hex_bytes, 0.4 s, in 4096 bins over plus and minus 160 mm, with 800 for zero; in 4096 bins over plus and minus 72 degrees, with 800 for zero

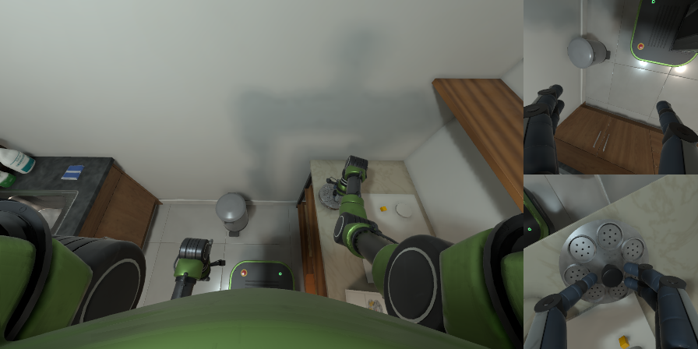R 398 917 414, 7 98 19, 35 -20 91, 37, tips 0 -27 146, 12 26 147, -12 26 147. L -228 869 80, -8 96 28, 4 28 -96, 126, tips 0 75 145, 12 -74 147, -12 -74 147. Base. Camera 1821, 0 87 50, 100 0 0

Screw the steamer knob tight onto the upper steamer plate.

7DB8118057FB9142B6B4E800800800800800800800800800800800800800800800000800800800800800800800800800800800800
